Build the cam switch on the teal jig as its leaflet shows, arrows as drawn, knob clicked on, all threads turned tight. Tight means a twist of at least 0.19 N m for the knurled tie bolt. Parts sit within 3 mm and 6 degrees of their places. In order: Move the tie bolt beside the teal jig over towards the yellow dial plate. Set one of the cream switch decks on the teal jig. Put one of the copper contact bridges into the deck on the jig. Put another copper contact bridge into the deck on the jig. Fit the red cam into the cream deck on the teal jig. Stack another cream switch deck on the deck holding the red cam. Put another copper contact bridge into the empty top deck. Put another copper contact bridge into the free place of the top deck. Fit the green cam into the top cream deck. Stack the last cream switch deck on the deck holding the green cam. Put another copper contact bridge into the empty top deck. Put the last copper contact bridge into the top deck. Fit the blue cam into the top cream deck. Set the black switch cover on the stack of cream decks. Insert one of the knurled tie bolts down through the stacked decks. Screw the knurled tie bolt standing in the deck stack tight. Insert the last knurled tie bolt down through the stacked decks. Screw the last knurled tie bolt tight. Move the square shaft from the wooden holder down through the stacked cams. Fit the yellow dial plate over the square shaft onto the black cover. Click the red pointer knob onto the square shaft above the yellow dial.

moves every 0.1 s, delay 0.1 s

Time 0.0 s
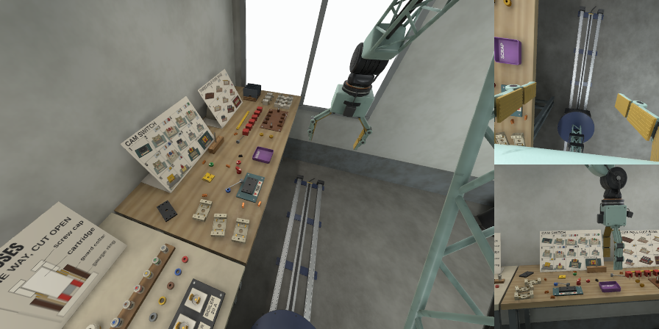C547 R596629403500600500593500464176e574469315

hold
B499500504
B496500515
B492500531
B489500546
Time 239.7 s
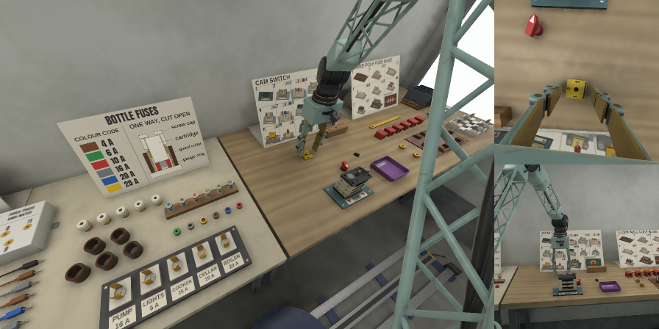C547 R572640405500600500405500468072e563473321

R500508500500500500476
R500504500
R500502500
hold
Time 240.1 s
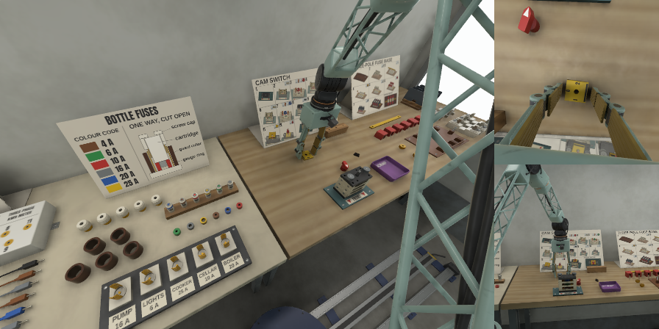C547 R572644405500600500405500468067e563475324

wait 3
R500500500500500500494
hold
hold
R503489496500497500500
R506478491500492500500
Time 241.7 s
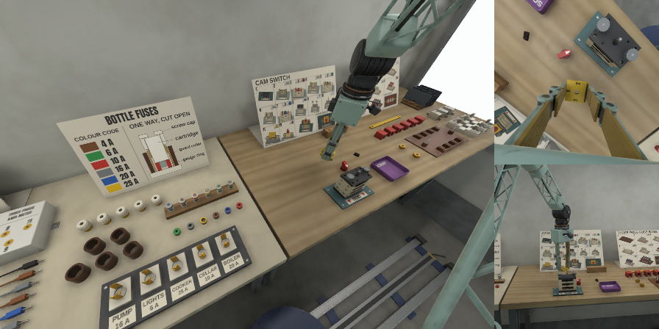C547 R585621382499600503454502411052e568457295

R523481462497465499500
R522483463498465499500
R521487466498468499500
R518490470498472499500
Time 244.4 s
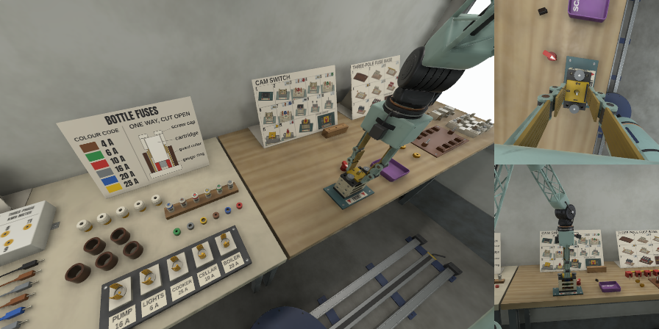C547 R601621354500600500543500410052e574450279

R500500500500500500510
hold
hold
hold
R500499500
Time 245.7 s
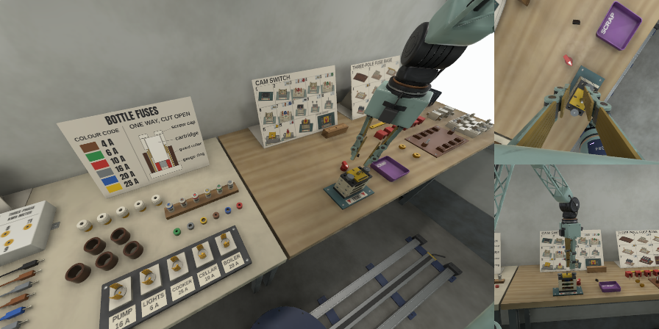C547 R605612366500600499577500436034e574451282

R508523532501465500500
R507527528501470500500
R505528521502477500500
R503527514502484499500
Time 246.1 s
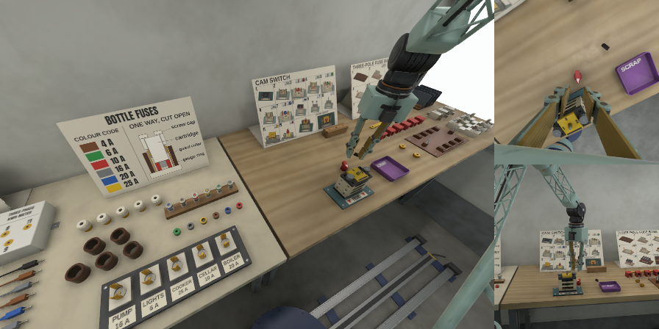C547 R608621379499600498599501483034e579459297

R501522507502492499500
R500516503502497499500
R500508500
R500503500501500500500
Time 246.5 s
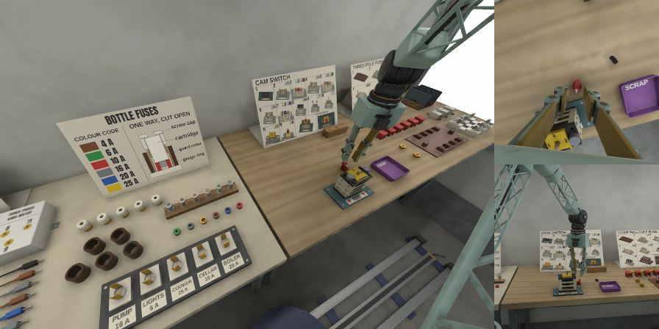C547 R609630383500600499600500498034e581464304

hold
hold
R500508500
R500517500500499500500
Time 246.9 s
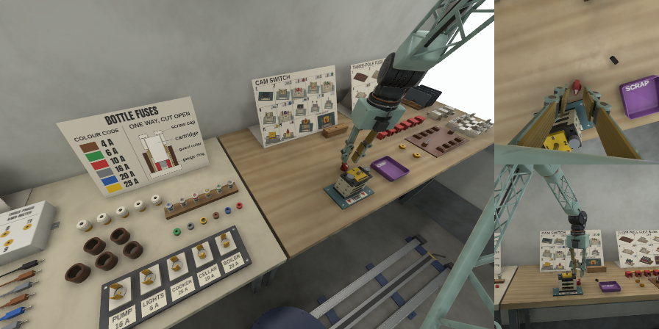C547 R609631383500600500600500498034e581464304

R500521500
R500517500
R500511500
R500507500500500500474
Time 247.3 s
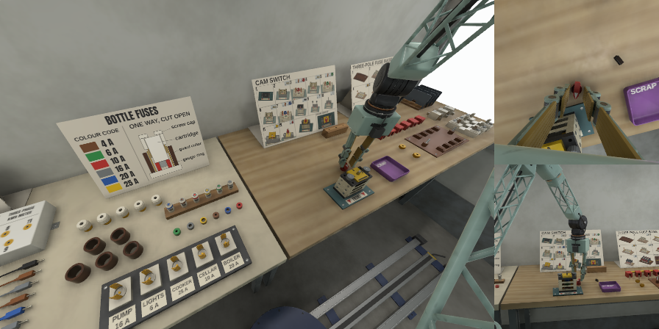C547 R609638383500600499600500499034e583467308

R500504500
hold
R500501500
hold
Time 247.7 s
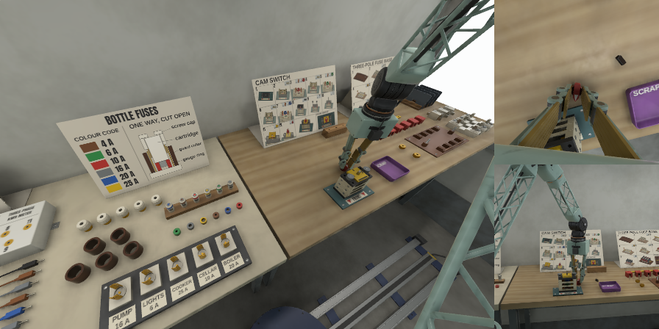C547 R609640383500600499600500499018e583468309

hold
hold
hold
R500488499501503500500
R499474497501507500500
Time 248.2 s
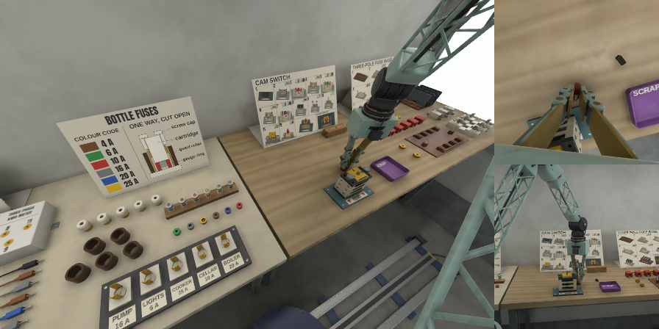C547 R609640383500600499600500499013e583468309

R498463493500517500500
R497463490499527500500
R497467487499534500500
R497472486499537501500
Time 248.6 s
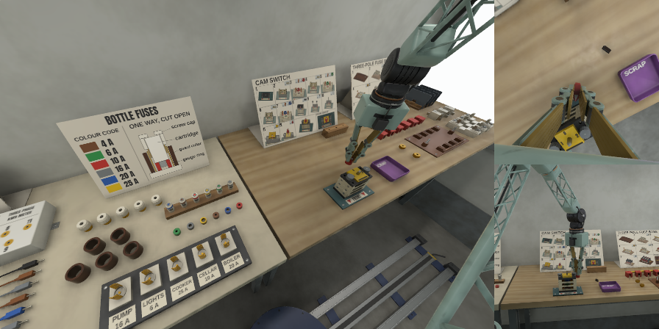C547 R608625380500600501595500469013e580461300

R497479486499538501500
R496482486499538501500
R496484486499538500500
R496486485499537500500
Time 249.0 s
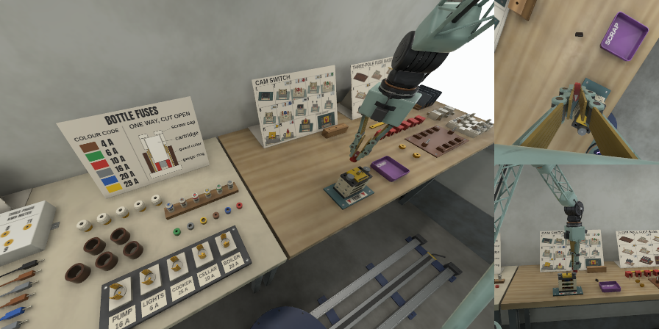C547 R607616374500600501564501423013e577455290

R496488486499537500500
R497488486499538501500
R497489486499538501500
R497491486500538501500
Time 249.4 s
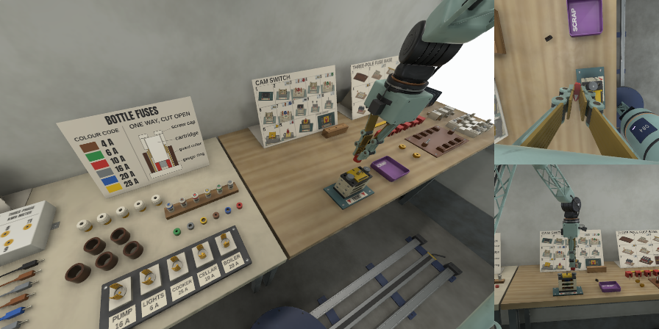C547 R605611368500600501514501401013e574452283

R496492486500537500500
R497493486499537500500
R496493486499538500500
R496495486499538500500
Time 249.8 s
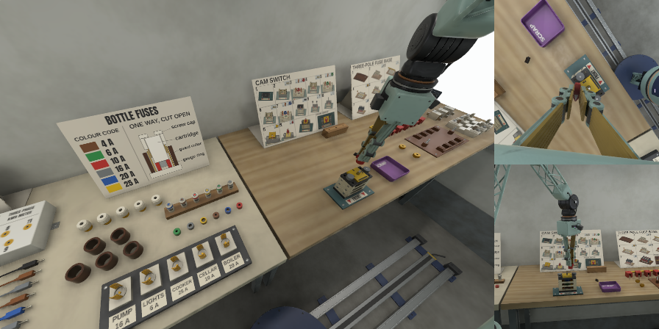C547 R604608362500600501459501409013e572449276

R496496486499537500500
R497498487499535501500
R497502489500530501500
R498505492500524500500
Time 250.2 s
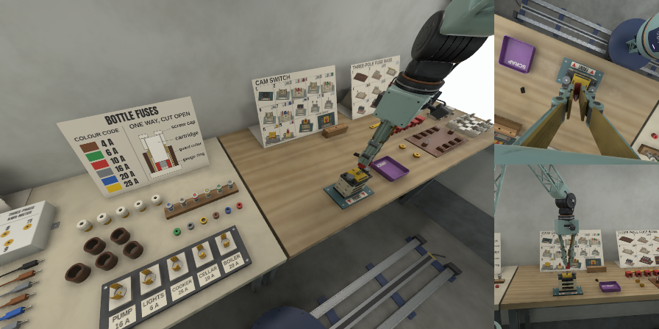C547 R602606356500600501418500442013e570447271

R499507495499514500500
R500508498499505500500
R500506500
R500502500500501500500
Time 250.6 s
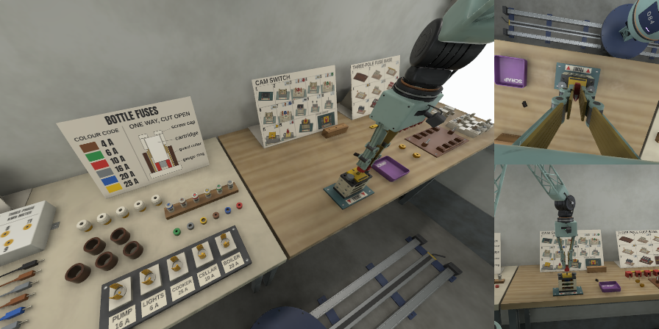C547 R602609354500600500410500457013e571447271

hold
hold
R500501500
R500503500
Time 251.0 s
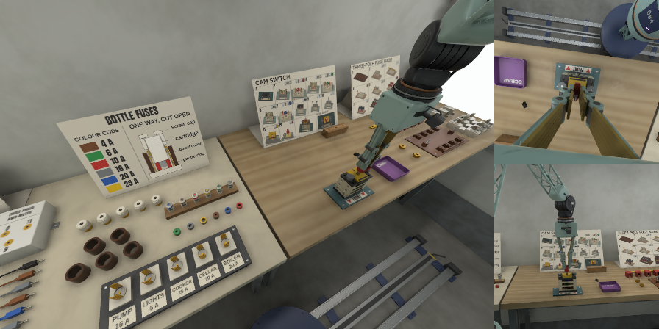C547 R602609354500600500409500458013e571447271

R500506500
R500509500
R500510500
R500510500
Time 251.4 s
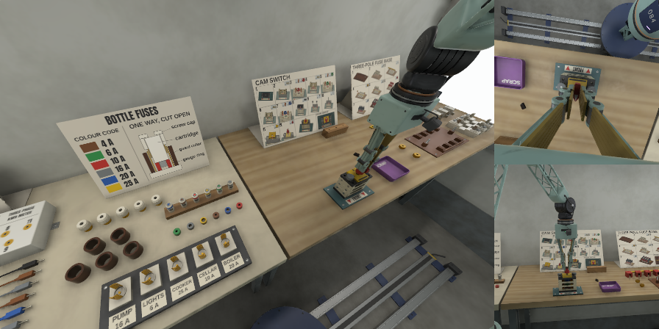C547 R602612354500600500409500458013e571448273

R500509500
R500509500
R500511500
R500513500
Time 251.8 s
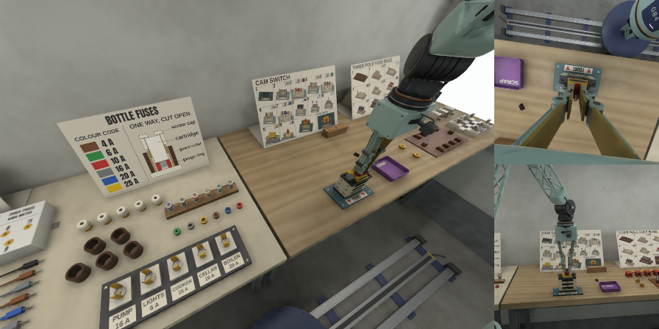C547 R602615355500600500409500458013e572448275

R500514499
hold
hold
hold
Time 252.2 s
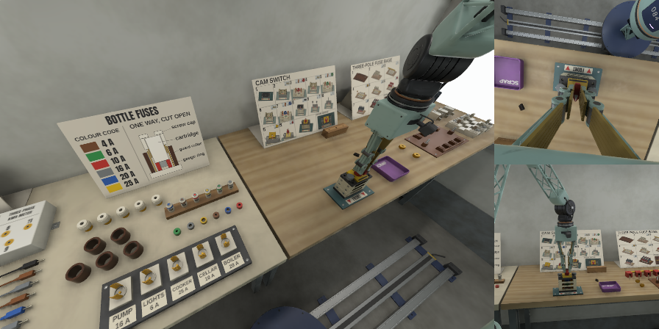C547 R602615355500600500409500458013e572448275

R500509500
R500505500
R500501499
R500498499
hold
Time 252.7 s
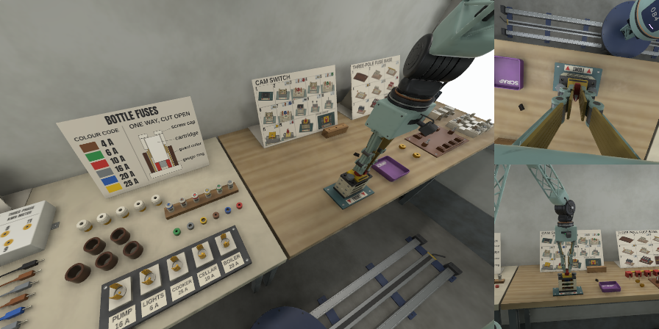C547 R602615354500600500409500458013e572448275

hold
R500500500500500500500
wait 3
R500500500500500500510
hold
hold
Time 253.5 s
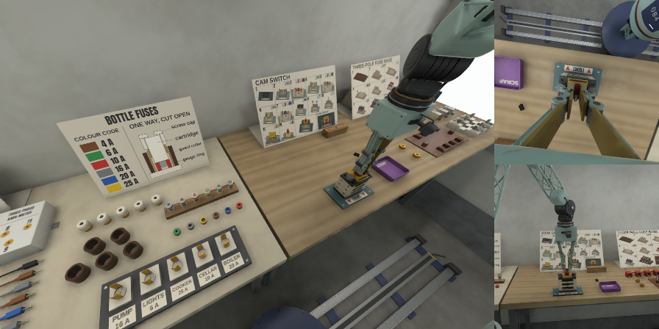C547 R602615355500600500409500458013e572448275

hold
R500500500
R500491500
R500479499
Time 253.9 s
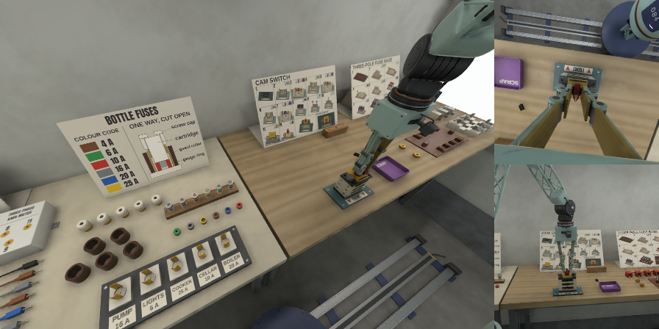C547 R602615355500600500409500458023e572448275

R500474498
R501477498500500500540
R504477493499500500540
R508472484499500500540
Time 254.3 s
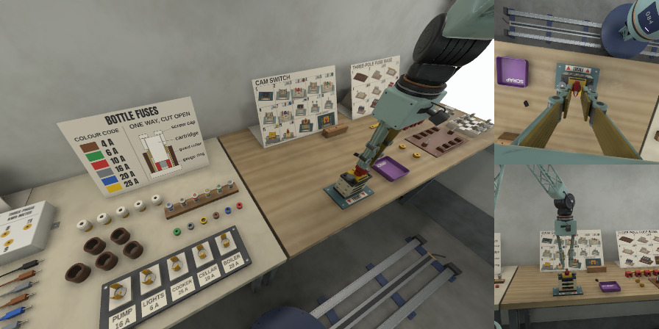C547 R602606354500600501409501458025e570446268

R511469477500500500533
R512468475
R511472477
R509478481
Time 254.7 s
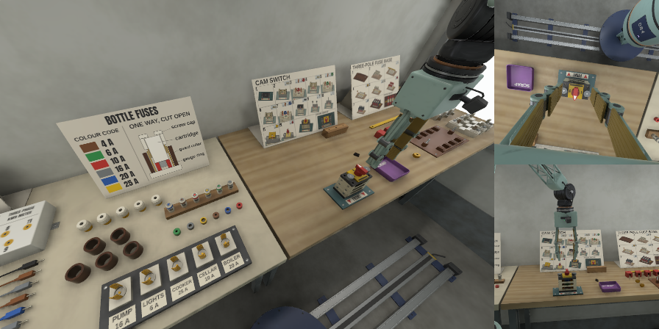C547 R606593346500600501409501458070e567442255

R507487486
R505492490
R503497495
hold
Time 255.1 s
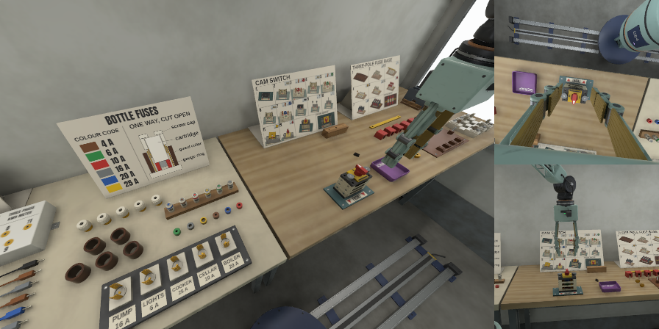C547 R609586339500600501409501458070e565440247

R500501500499500500500
hold
hold
hold
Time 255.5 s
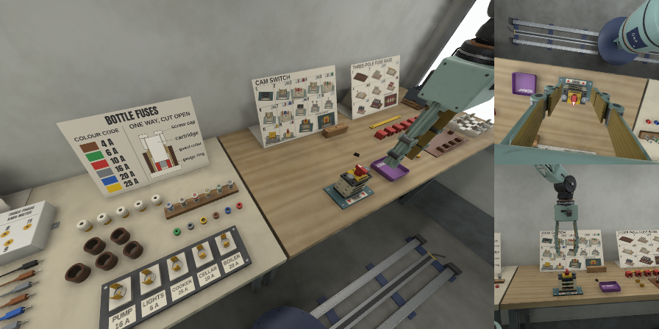C547 R609586338500600500409500458070e565440247

hold
hold
hold
hold
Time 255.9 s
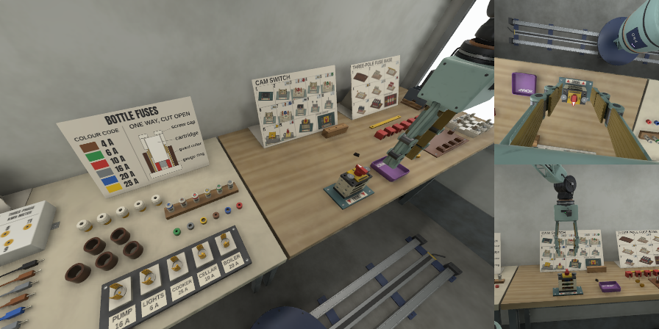C547 R609586338500600500409500458070e565440247

hold
hold
hold
hold
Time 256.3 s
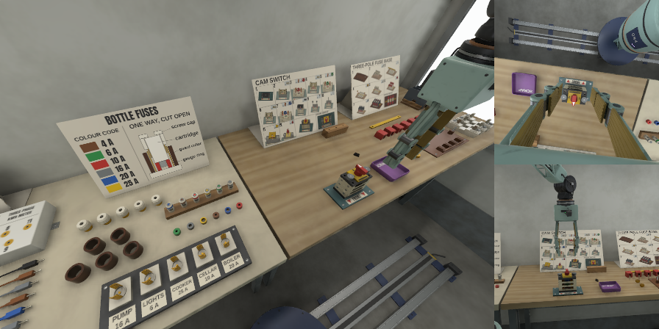C547 R609586338500600500409500458070e565440247

done
